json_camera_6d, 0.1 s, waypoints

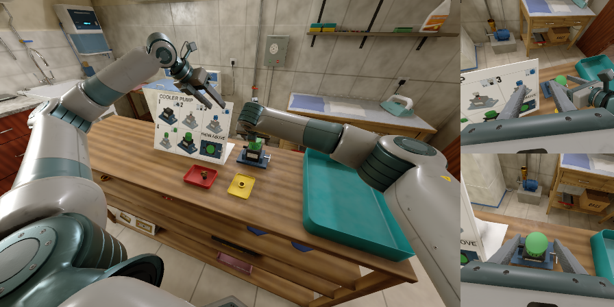R 119 -66 713, 21 18 96, 95 20 -24, 86. L -59 -199 632, 51 33 80, 81 13 -57, 62. Camera 1382, 0 -77 -63
{"right": {"position": [0.119, -0.066, 0.713], "rotation": [0.233, -0.964, 0.126, 0.950, 0.198, -0.243], "gripper": 0.086}, "left": {"position": [-0.059, -0.199, 0.632], "rotation": [0.296, -0.934, 0.201, 0.811, 0.134, -0.570], "gripper": 0.062}}

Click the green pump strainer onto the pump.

{"right": {"position": [0.116, -0.113, 0.662], "rotation": [0.236, -0.963, 0.130, 0.947, 0.199, -0.251], "gripper": 0.092}, "left": {"position": [-0.060, -0.199, 0.631], "rotation": [0.300, -0.931, 0.209, 0.812, 0.135, -0.568], "gripper": 0.062}}
